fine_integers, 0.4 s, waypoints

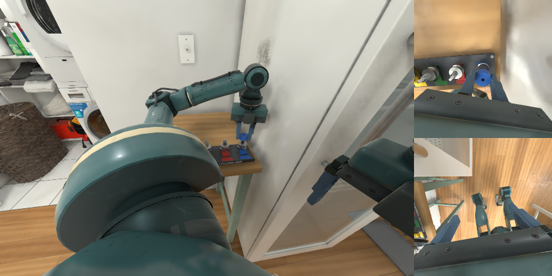R 283 56 167, 0 0 -100, 0 -100 0, 110. L 370 402 81, 0 0 -100, 82 -58 0, 31. Base. Head 65 36. Camera 67 79 380, 34 73 -59, 90 -43 0
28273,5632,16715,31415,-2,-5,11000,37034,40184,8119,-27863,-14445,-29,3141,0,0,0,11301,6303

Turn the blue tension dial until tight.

28274,5630,16715,31416,-2,-5,11000,37041,40175,8115,-31386,-825,-44,2356,-16,7,0,11291,6301
